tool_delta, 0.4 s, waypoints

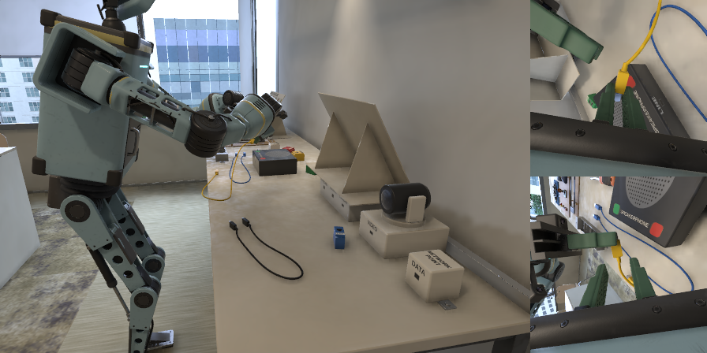R -46 250 1262, -26 62 74, 54 73 -42, 32. L -44 273 1324, 44 73 -53, -53 68 50, 12. Base. Camera 417, 0 31 95, 100 1 0

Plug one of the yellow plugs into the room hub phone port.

R507500547503502503500 L500500500500500500488 B500500500
